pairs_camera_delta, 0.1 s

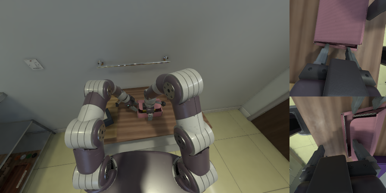R 31 121 727, -1 62 79, -11 -78 61, 93. L -75 87 829, 51 53 68, 10 74 -66, 55. Base. Head 0 48. Camera 754, 0 -67 -74

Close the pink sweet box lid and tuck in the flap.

R: position x=-1 y=+4 z=+26 rotation rx=+7.5 ry=-0.4 rz=+0.3 grip=+1 | L: position x=+1 y=+9 z=+7 rotation rx=-0.3 ry=-0.5 rz=+0.9 grip=+1 | base forward=+0 left=+0 turn_left=+0.0
